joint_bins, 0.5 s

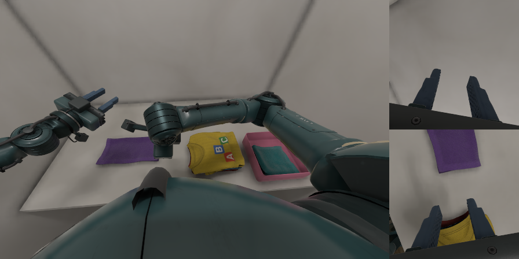R joints 69 15 -79 122 50 -103 17, 367 22 961, 40 11 -91, 91 -18 37, 38. L joints 78 70 -96 121 -35 -20 88, 536 178 1068, 82 -56 -9, 54 71 45, 40. Torso joints 411. Base. Head -14 50. Camera 104 -19 1335, 62 -16 -77, -24 -97 0

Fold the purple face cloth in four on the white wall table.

128 128 128 128 128 128 128 89 114 96 146 119 248 48 72 94 128 128 128 128 128 128
